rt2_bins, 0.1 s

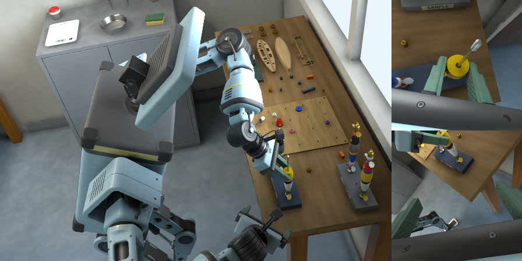R 418 -277 1071, 27 75 -60, 83 -50 -26, 110. L 499 -59 1004, 61 -14 -78, -25 -97 -2, 30. Base. Camera 392 -972 2126, -12 71 -70, 99 1 -15

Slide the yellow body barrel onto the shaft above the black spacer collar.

0 128 128 128 128 128 128 0 128 128 128 128 128 128 151 128 128 128
